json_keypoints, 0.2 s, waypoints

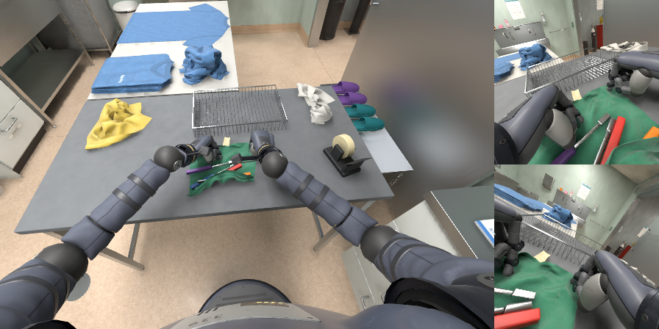R 618 -75 854, 43 17 -89, 90 -8 42, 0, tips 21 44 80, 17 48 124, 7 43 74, -10 40 67, -23 39 60. L 592 43 850, 8 -49 -87, -97 16 -18, 0, tips 21 -44 80, 19 -39 120, 6 -44 74, -10 -40 66, -22 -39 60. Base. Head -6 54. Camera 122 -7 1438, 58 -6 -81, -10 -99 0
{"right": {"points": [566.9, -95.7, 960.3, 609.3, -74.1, 849.7, 627.3, -75.6, 858.1], "thumb": [21.4, 44.3, 80.1], "index": [17.2, 47.5, 124.4], "middle": [6.6, 43.2, 74.1], "ring": [-10.1, 39.8, 66.6], "little": [-22.5, 39.1, 59.9]}, "left": {"points": [582.8, 101.6, 953.9, 582.5, 44.5, 847.9, 601.9, 41.2, 851.5], "thumb": [20.6, -44.4, 80.3], "index": [18.9, -38.8, 120.2], "middle": [5.8, -44.0, 74.4], "ring": [-10.2, -40.1, 66.2], "little": [-22.0, -38.8, 59.6]}, "base": [0.0, 0.0, 0.000], "head": [-0.102, 0.948]}

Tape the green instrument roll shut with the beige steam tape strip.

{"right": {"points": [567.4, -95.6, 959.7, 609.8, -73.8, 849.1, 627.8, -75.4, 857.6], "thumb": [21.2, 44.4, 80.3], "index": [17.2, 47.5, 125.0], "middle": [6.6, 42.9, 74.3], "ring": [-10.2, 39.6, 66.5], "little": [-22.5, 39.1, 60.0]}, "left": {"points": [582.2, 101.6, 952.0, 581.7, 44.7, 845.8, 601.1, 41.4, 849.4], "thumb": [20.6, -44.6, 80.3], "index": [17.9, -40.8, 121.3], "middle": [5.7, -43.7, 75.0], "ring": [-10.2, -40.2, 65.7], "little": [-21.8, -38.9, 59.5]}, "head": [-0.105, 0.947]}
